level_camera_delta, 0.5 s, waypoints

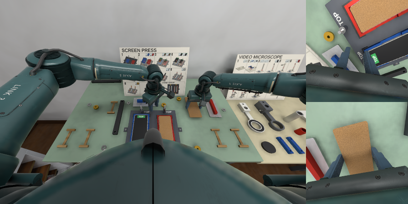R 249 500 380, 0 100 0, -100 0 0, 71. L 4 446 340, 0 100 -1, -66 0 -75, 35. Base. Head 0 50. Camera 522, 0 77 64, 100 0 0

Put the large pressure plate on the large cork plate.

R500500500500500500496 L455505578500426500495 B500500500 E499500
